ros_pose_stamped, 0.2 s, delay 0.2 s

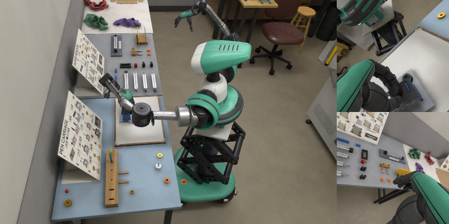R 404 -459 329, 0 1 -100, 100 0 0, 96, tips 15 -12 123, 21 106 124, 4 106 125, -13 107 122, -28 104 102. L 510 186 99, 1 0 -100, 93 37 1, 17, tips 15 -30 124, 23 -63 125, 6 -62 125, -10 -43 56, -22 -41 51. Base. Camera -90 1158 1286, 22 -64 -73, -92 -38 6
right_pose: {position: {x: 0.4035, y: -0.4589, z: 0.3290}, orientation: {x: -0.707, y: -0.707, z: -0.001, w: 0.004}}
right_gripper: {position: 0.0960}
right_thumb: {thumb_x: 0.0150, thumb_y: -0.0120, thumb_z: 0.1231}
right_index: {index_x: 0.0211, index_y: 0.1057, index_z: 0.1242}
right_middle: {middle_x: 0.0039, middle_y: 0.1063, middle_z: 0.1253}
right_ring: {ring_x: -0.0125, ring_y: 0.1067, ring_z: 0.1216}
right_little: {little_x: -0.0281, little_y: 0.1044, little_z: 0.1022}
left_pose: {position: {x: 0.5096, y: 0.1862, z: 0.0992}, orientation: {x: 0.560, y: 0.829, z: 0.002, w: 0.002}}
left_gripper: {position: 0.0175}
left_thumb: {thumb_x: 0.0146, thumb_y: -0.0300, thumb_z: 0.1236}
left_index: {index_x: 0.0231, index_y: -0.0630, index_z: 0.1249}
left_middle: {middle_x: 0.0056, middle_y: -0.0620, middle_z: 0.1251}
left_ring: {ring_x: -0.0099, ring_y: -0.0428, ring_z: 0.0559}
left_little: {little_x: -0.0219, little_y: -0.0411, little_z: 0.0506}
base: {forward: 0.0000, left: 0.0000, turn_left: 0.000}

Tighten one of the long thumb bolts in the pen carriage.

right_pose: {position: {x: 0.4038, y: -0.4591, z: 0.3288}, orientation: {x: -0.707, y: -0.707, z: -0.001, w: 0.004}}
left_pose: {position: {x: 0.5099, y: 0.1862, z: 0.0989}, orientation: {x: 0.514, y: 0.858, z: 0.001, w: 0.002}}
left_gripper: {position: 0.0199}
left_thumb: {thumb_x: 0.0146, thumb_y: -0.0290, thumb_z: 0.1236}
left_index: {index_x: 0.0233, index_y: -0.0641, index_z: 0.1250}
left_middle: {middle_x: 0.0056, middle_y: -0.0631, middle_z: 0.1251}
left_ring: {ring_x: -0.0100, ring_y: -0.0421, ring_z: 0.0561}
left_little: {little_x: -0.0213, little_y: -0.0406, little_z: 0.0511}
